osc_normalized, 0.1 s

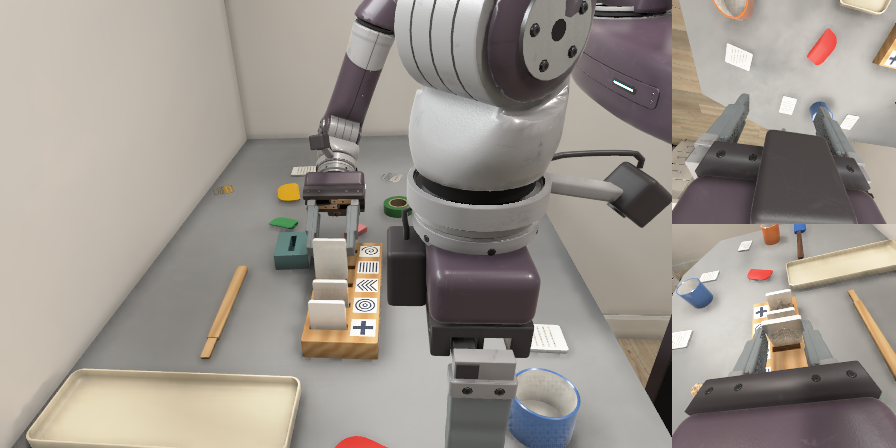R 496 16 96, 1 86 -50, 100 -1 0, 49. L 360 399 230, 0 0 -100, 0 -100 0, 94. Base. Camera 402 628 484, 12 -86 -49, -99 -10 -6

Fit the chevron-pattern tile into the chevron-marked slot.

[-0.007, -0.002, -0.013, 0.000, 0.000, 0.000, 0.17, 0.000, 0.000, 0.000, 0.000, 0.000, 0.000, -1.00, 0.000, 0.000, 0.000]
